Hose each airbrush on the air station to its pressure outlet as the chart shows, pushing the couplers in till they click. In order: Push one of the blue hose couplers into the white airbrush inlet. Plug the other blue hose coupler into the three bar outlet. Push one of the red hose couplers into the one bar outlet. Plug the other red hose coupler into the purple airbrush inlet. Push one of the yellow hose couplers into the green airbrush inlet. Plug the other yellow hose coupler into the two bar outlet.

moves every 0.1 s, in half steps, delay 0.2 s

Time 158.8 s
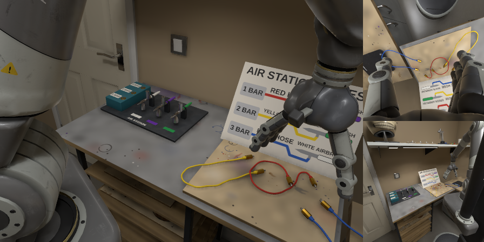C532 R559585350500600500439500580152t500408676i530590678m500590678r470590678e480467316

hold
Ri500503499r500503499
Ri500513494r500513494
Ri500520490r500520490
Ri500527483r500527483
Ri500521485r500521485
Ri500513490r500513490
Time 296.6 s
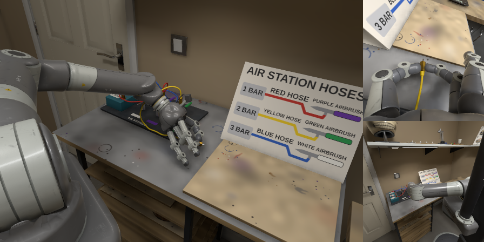C532 R516638431572558462464485408007t500482658i530603673m500513661r470595676e400562394

Ri500499500
hold
hold
Ri500497501
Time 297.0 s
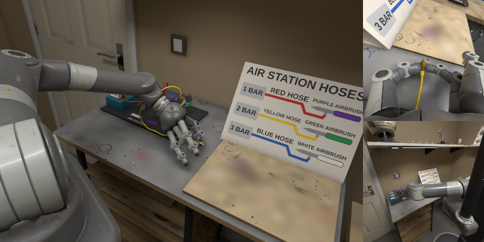C532 R516638431572558462464485408007t500482658i530599675m500513661r470595676e400562394

hold
Ri500496501
R500496500
R500488500
R498476498
R492458497498500498500
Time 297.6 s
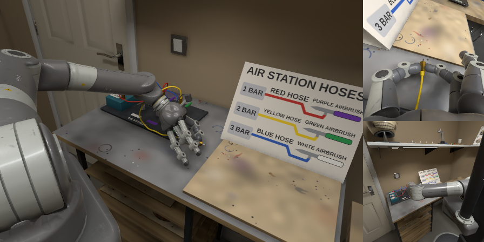C532 R516637431572558462464485408007t500482658i530594676m500513661r470595676e399562394

R484442497496500496500
R468434493491500489500
R451430490483500485500t500508496m500484490
R433434486478500478500t500510495m500482488
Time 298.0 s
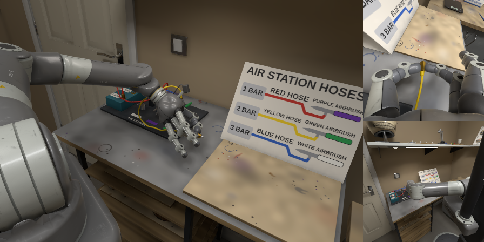C532 R512625430574554460464483408007t500482658i530594676m500513661r470595676e394558391

R421438483474498474500t500511494m500479486
R415442483472498472500t500513493m500477484
R415440483472500472500t500515491m500474481
R419444489474498476500t500517490m500472479
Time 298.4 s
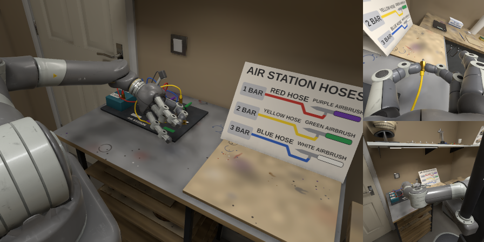C532 R496611427583533455462474411007t500482658i530594676m500512661r470595676e382562382

R426450500473496484500
R435456515474492494500t500518490m500471479
R446462528478486502500
R455466540479482512500
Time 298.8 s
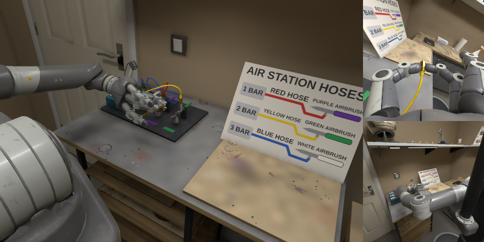C532 R479599427588514455463461416007t500482658i530594676m500512661r470595676e374564374

R460470551478480520500
R463472555478480522500e511414509
R463474555480480522500
R463472555482478525500
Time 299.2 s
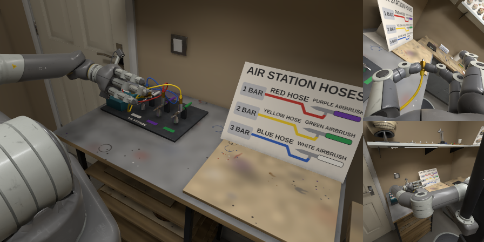C532 R470592438592519465481444419007t500483658i530594676m500513661r470595676e373551373

R462472553480478524500
R461472555480478524500
R465472555482478525500
R463472555482478525500m500470477
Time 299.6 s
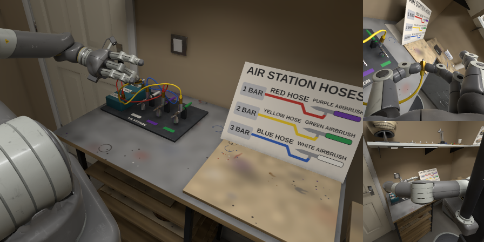C532 R461586450592532476505431428007t500483658i530594676m500512661r470595676e376538374

R461472555482478525500
R463472555480478524500
R465472555480478524500
R465474553482478525500
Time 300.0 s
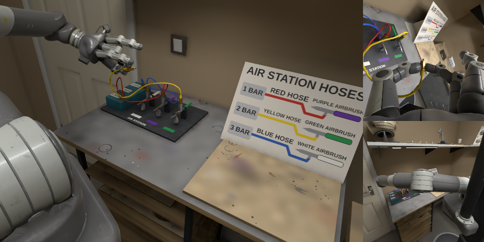C532 R453580463588546485530424442007t500482658i530594676m500512661r470595676e382529377

R468478552482478523500
R474486548480476518500
R482496543479474514500
R489508535477474508500
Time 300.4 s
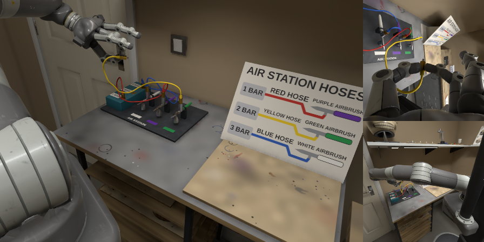C532 R446576475581558492551423461007t500482658i530594676m500512661r470595676e391525382

R496518530478472504500
R500524528480470502500
R500522526480468502500
R502520524478468502500
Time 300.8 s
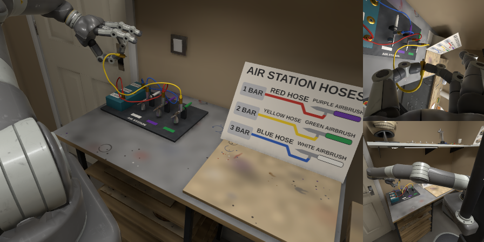C532 R444580482580560499559421487007t500482658i530594676m500512661r470595676e394527385

R502522524478470502500
R502522526480470502500
R500522526480470502500
R500520524480470502500
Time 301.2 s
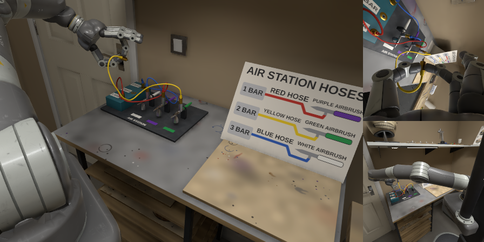C532 R444585488578562507560422515007t500482658i530594676m500512661r470595676e396527386

R502520522480472502500
R501512512488482501500
R500504504
Rt500516490i500500501m500472478
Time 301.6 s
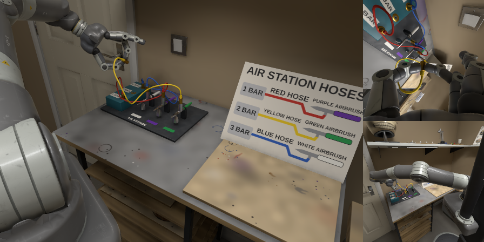C532 R445589493576564512556426537007t500482658i530594676m500512661r470595676e398526387

Rt500513493i500497502m500476483r500497502
R502502502500498502500t500509495i500494503m500481487r500494502
R501510510492486501500t500508496i500497501m500484489r500497501
R501518518482474503500i500500499r500501500
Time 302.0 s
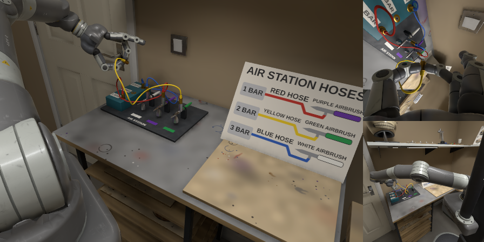C532 R445589493576564513556426538007t500482659i530592678m500512661r470592677e398526387

R502520522478470502500t500510494i500503499m500483489r500503499
R504520524478470502500t500512493i500503499m500481487r500503499
R502520524478470502500t500513492m500479485
R502520524480470502500t500515490i500501499m500476483
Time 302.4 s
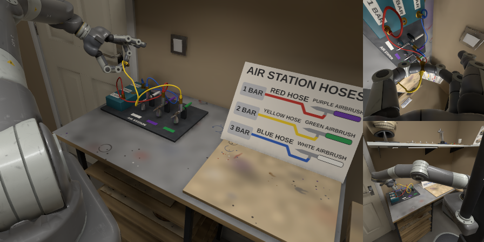C532 R445594498571568518546435560007t500482659i530593677m500512660r470593677e401526389

R502522524480468502500t500517489m500474481
R502522522478470502500t500519488m500472479
R502520522478470502500
R502520524480470502500
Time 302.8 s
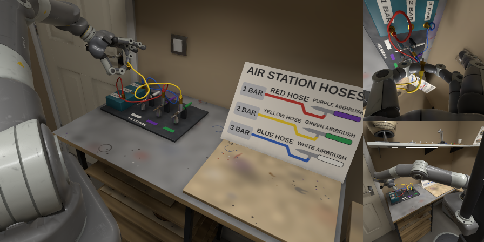C532 R445598504566572522531447579007t500482659i530594676m500511660r470594677e406527392

R502520524480470502500
R502522522478470502500
R504522522478468502500
R504520522480468502500
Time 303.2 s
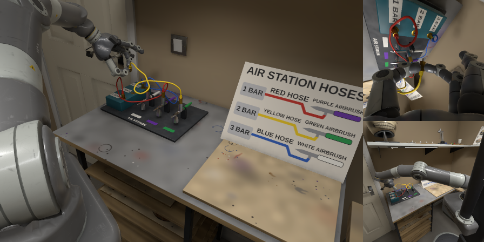C532 R445603509559577524511462592006t500482660i530594676m500511660r470594677e413531396

R503520518480470500500
R503522514482470499500
R503526508484468495500
R500524504487466493500
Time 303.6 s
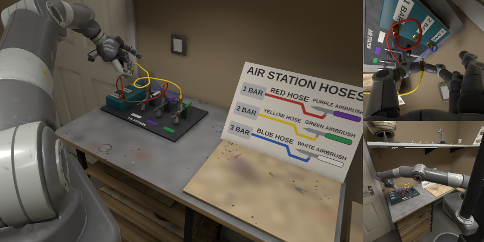C532 R446609513554581525488478597006t500482660i530594676m500511660r470594677e418536399

R498524500487466493500
R500526496487466491500
R502526496489466491500
R500524496489466491500
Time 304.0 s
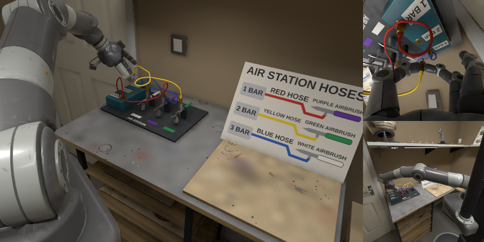C532 R446615513552580530462490592006t500482660i530594676m500511660r470594677e418532398

R500522494489470491500
R500520496491474493500
R500514498494482496500
R502508498496488498500
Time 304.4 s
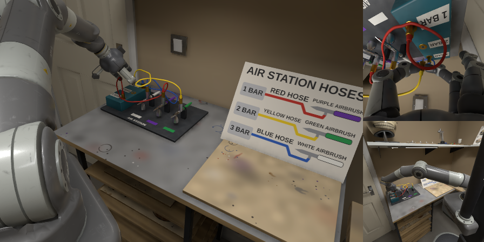C532 R446620513549580535441500581006t500482660i530594676m500511660r470594677e418528397

R500504498t500518488i500500501m500474482
Rt500515490i500497502m500479486r500497501
Rt500511492i500494503m500484490r500495502
Rt500510493i500497501m500486492r500497501
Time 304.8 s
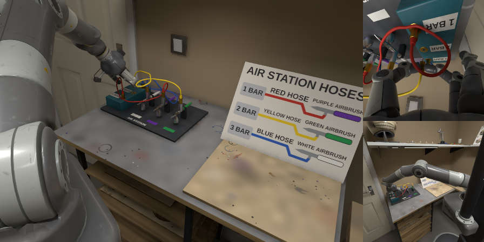C532 R446621513548580536437502578006t500482659i530594677m500512660r470593677e418528396

Ri500500499r500501500
Ri500503499r500503499
hold
hold
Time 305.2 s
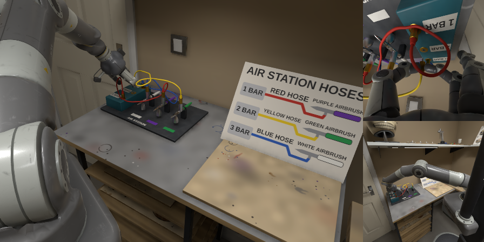C532 R446621513548580536437502578007t500482659i530593677m500512661r470593677e418528396

R500508500502500494500
R500516500505500486500
R498524502506500480500i500501499m500485491r500502499
R500526502508500479500t500512492m500482489
R500522500507500485500t500514491m500479487
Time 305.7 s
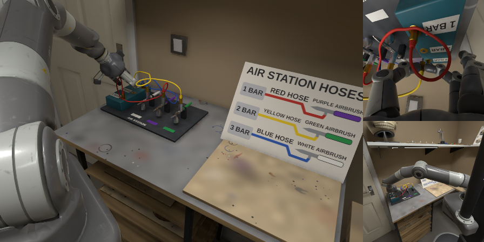C532 R446623513553576538438505578007t500482659i530594677m500512661r470593677e413532396

R498516498t500516489m500477484
R500512498t500515490m500478485r500499500
R500512500t500514491i500499501m500480487
R498508500500500498500t500510493i500497501m500485491r500497501
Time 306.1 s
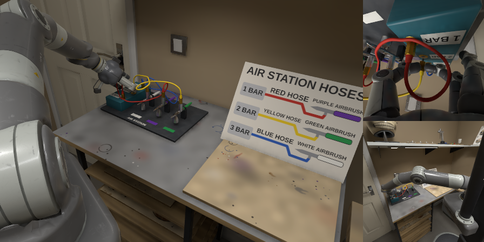C532 R446628513559569541438507578007t500482659i530594676m500512661r470595676e410537396

R498508498i500498501m500486492r500499500
hold
Ri500502499m500485491r500502500
Rt500510494m500486492
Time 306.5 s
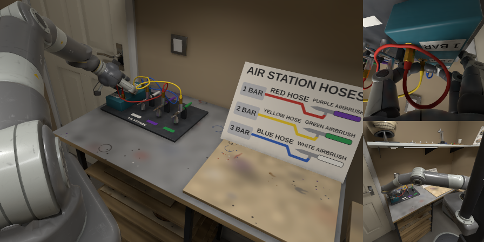C532 R445630513560569541438508578007t500482659i530592677m500512661r470592677e409538396

Rr500501500
hold
R502502500
R502508500
R502512500t500512492m500484490
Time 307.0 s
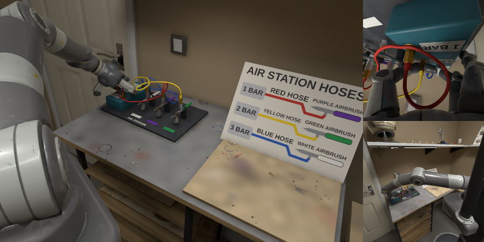C532 R445630513560569541438508578007t500482659i530594676m500512661r470594677e409538396

R502514500t500513491m500481488
R502514502t500515490m500478486
Rt500517489m500476485
Rt500519488m500474483
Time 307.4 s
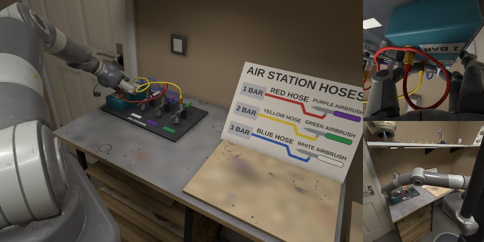C532 R445630513560568541438507578007t500481659i530594676m500512660r470594677e409539396

Rt500520487m500473481
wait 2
R502518500
R502524500
R502528500
R504530500
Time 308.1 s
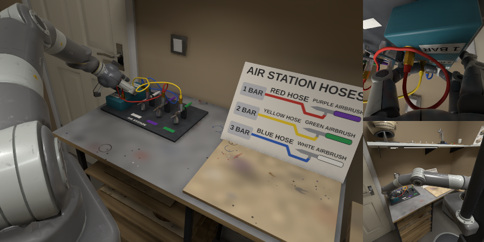C532 R445630513560568541438507578007t500481659i530594676m500512660r470594677e409540396

R504534500
R504536500
hold
hold
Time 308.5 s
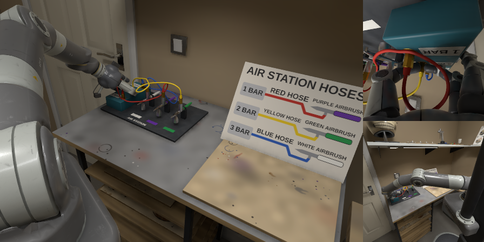C532 R445631513560568542438507578007t500481659i530594676m500511659r470594677e409541397

R504524500
R504514500
R504504500498500502500
R504496500
R504494500
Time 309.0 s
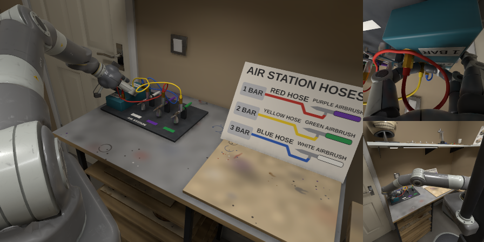C532 R445631513560569541438507578007t500481659i530594676m500511659r470594677e409540396

hold
hold
R500498498
hold
hold
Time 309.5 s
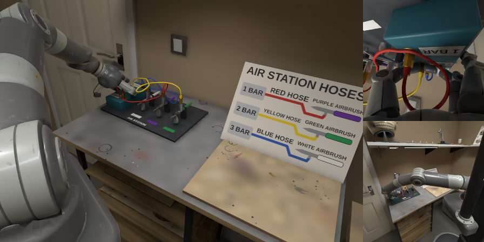C532 R445631513560569541438507578007t500481659i530594676m500511660r470594677e409539396

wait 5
Rt500514491m500479487
Rt500504498m500493497
Rt500499500m500501500
Rt500498500m500502500
Rt500496500m500504500
R500500500t500495500i500502499m500506500r500502499
Rt500491499i500515492m500511500r500516491
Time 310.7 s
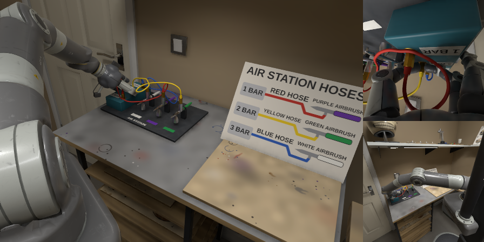C532 R445631513560569541438507578009t500480659i530594676m500513660r470594677e409539396

Rt500495499i500520489r500523487
Ri500520488r500522486
Ri500516489r500514489
Ri500510492r500506495
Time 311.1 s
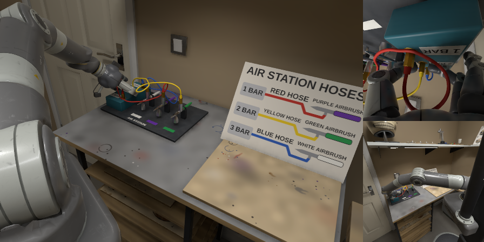C532 R445631513560569541438508578026t500473658i530610668m500523660r470613667e409539396

Ri500506495r500506494
R500498500t500501500i500502498r500508493
R500492500i500504496r500505496
R498482498r500505496
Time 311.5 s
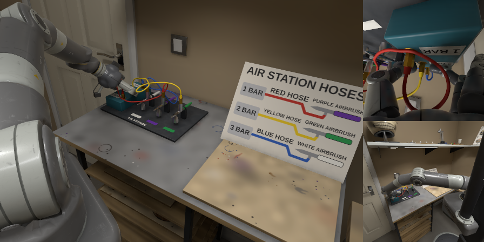C532 R445631513560569541438508578028t500473658i530621660m500524660r470620661e409539396

R493468493i500504496r500501498
R489456491
R487446489r500502498
R485438489r500503497
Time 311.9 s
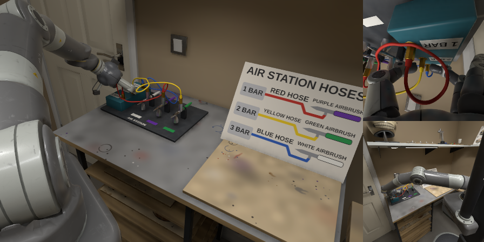C532 R444626512560569541438507578027t500474658i530621660m500524660r470622659e408534395

R483428489r500503497
R481420484r500505496
R475418482r500505496
R466418475
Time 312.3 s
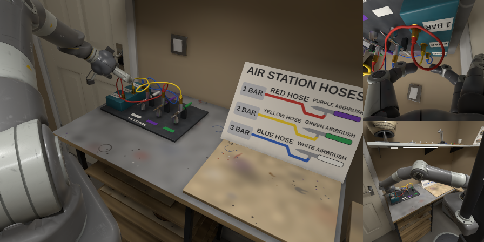C532 R441611510560569541438507578027t500474658i530622660m500524660r470620661e406522390

R452422468
R445426461
R445432459
R449438464
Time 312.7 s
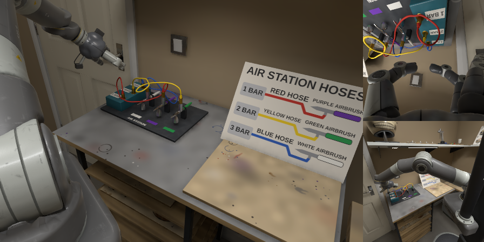C532 R432594503559569541438507578027t500474658i530622660m500524660r470625657e402510382

R460456473
R475472484
R489488493
hold
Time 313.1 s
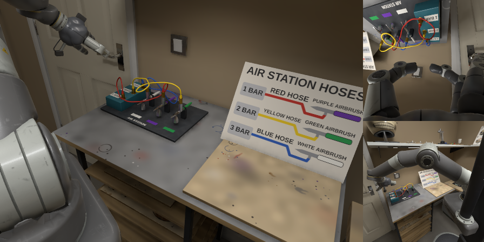C532 R422582496559569541438507578027t500474658i530622660m500524660r470625657e399504375

hold
hold
hold
hold
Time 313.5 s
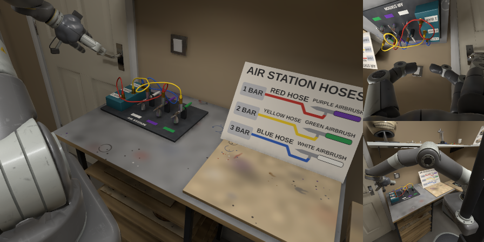C532 R421581496560569541438508578027t500474658i530622660m500524660r470625657e399504375

hold
hold
hold
hold
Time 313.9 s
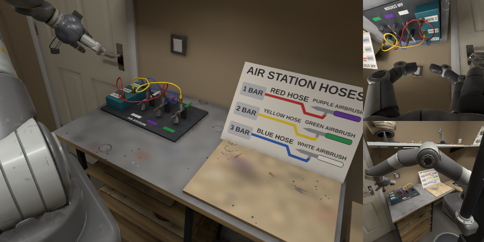C532 R421581496560569541438508578027t500474658i530622660m500524660r470625657e399504375

hold
hold
hold
hold
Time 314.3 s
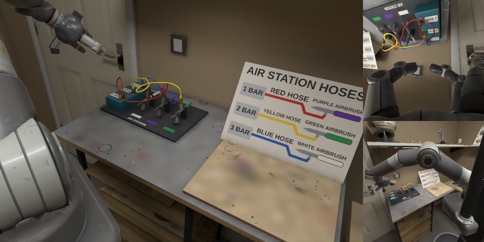C532 R421581496560569541438508578027t500474658i530622660m500524660r470625657e399504375

done
